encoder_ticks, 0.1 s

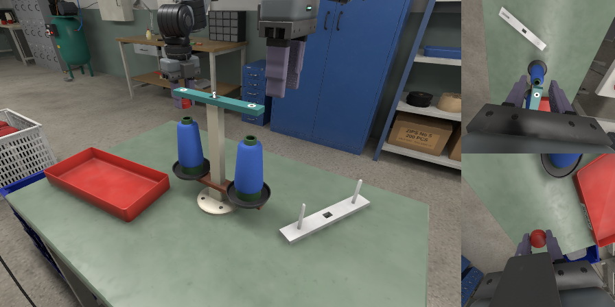R joints -21 5 -21 102 19 -80 -65, 277 -158 926, -1 0 -100, 92 -39 0, 32. L joints 5 -11 6 98 -47 -106 -58, 437 168 1057, 0 0 -100, 99 -15 0, 46. Torso joints 709. Base. Camera 832 270 1171, -76 -38 -52, -45 90 -1
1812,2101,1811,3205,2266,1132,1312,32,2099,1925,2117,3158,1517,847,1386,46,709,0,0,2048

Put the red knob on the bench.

1817,2040,1874,3094,2266,1231,1279,0,2097,1924,2052,3146,1529,852,1440,46,709,0,0,2048
